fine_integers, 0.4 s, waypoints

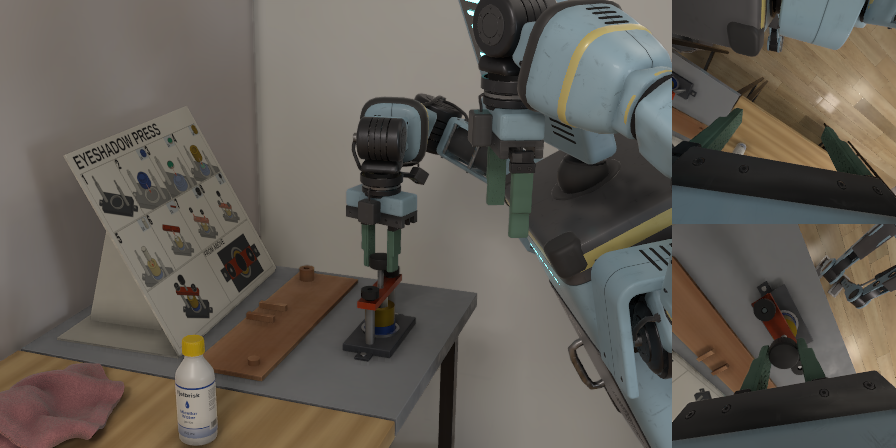R 384 -228 138, 0 0 -100, -77 64 0, 36. L 284 231 370, 0 0 -100, 0 100 0, 110. Base. Camera 519 1249 693, -4 -95 -31, -100 4 -1
38395,-22839,13826,13312,-28439,1,3588,28357,23091,36990,-28,31405,-2,11000,0,0,0

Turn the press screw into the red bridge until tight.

38395,-22839,13826,-370,-31403,-5,3162,28369,23125,36999,-28,31406,-9,11000,-19,-5,-1
